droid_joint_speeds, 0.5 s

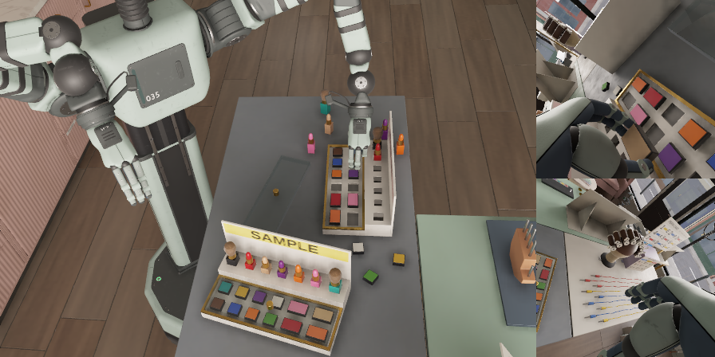R joints 155 39 62 113 73 -16 -19, 462 -187 449, 0 0 -100, 100 0 0, 81, tips 13 -10 103, 18 89 104, 3 90 105, -11 90 102. L joints 137 48 -28 113 -28 -6 -89, 383 375 97, 0 1 -100, -78 63 0, 40, tips 13 -14 104, 20 -66 106, 5 -66 105, -9 -36 47. Torso joints 817. Base. Camera 1184 -269 1120, -62 30 -72, 52 85 -10

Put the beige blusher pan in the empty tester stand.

[0.00, 0.00, 0.00, 0.01, 0.00, 0.00, 0.00, 0.00, 0.000, 0.000, 0.000, 0.000, 0.000, 0.000, 0.000, 0.000, 0.000, 0.000, 0.000, 0.000, -0.53, -0.30, 0.76, -0.30, 0.22, 0.20, 0.46, 0.69, 0.000, 0.000, 0.000, 0.000, 0.000, 0.000, 0.000, 0.000, 0.000, 0.000, 0.000, 0.000, 0.000, 0.000, 0.000, 0.000]
